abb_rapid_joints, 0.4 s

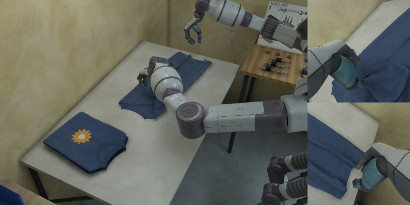R joints 91 52 -46 73 63 -93 19, 808 -501 947, -41 5 -91, 90 -12 -42, 33, tips 21 31 153, 30 85 154, 6 85 155. L joints 105 23 -83 76 57 -56 34, 916 -21 872, 0 0 -100, -91 41 0, 45, tips 21 -25 154, 30 -91 155, 6 -90 155. Torso joints 420. Base. Camera 253 1228 1989, 34 -67 -66, -90 -44 -1
T_ROB_R: MoveAbsJ [91.0,52.3,-45.8,73.4,63.3,-93.3,18.5], vmax, fine, tool0;
T_ROB_R: g_MoveTo 33.1;
T_ROB_R: Set_thumb [21.4,31.1,153.0];
T_ROB_R: Set_index [29.8,84.6,154.3];
T_ROB_R: Set_middle [5.9,84.7,154.7];
T_ROB_L: MoveAbsJ [104.7,23.5,-82.9,75.7,57.4,-56.1,33.9], vmax, fine, tool0;
T_ROB_L: g_MoveTo 44.7;
T_ROB_L: Set_thumb [21.3,-25.4,153.5];
T_ROB_L: Set_index [30.0,-90.7,154.8];
T_ROB_L: Set_middle [5.6,-90.4,154.9];
Set_torso [419.8];
Set_base [0.0,0.0,0.0];

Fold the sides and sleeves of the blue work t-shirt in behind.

T_ROB_R: MoveAbsJ [91.1,52.3,-45.8,73.4,63.2,-93.3,18.5], vmax, fine, tool0;
T_ROB_R: Set_thumb [21.7,30.9,153.0];
T_ROB_R: Set_index [29.7,85.6,154.2];
T_ROB_R: Set_middle [6.0,84.3,154.3];
T_ROB_L: MoveAbsJ [102.9,23.8,-84.3,76.2,55.3,-54.0,35.5], vmax, fine, tool0;
T_ROB_L: g_MoveTo 44.9;
T_ROB_L: Set_thumb [21.5,-25.2,153.5];
T_ROB_L: Set_index [30.0,-90.8,154.8];
T_ROB_L: Set_middle [5.7,-90.5,154.9];
Set_base [0.1,0.0,0.0];
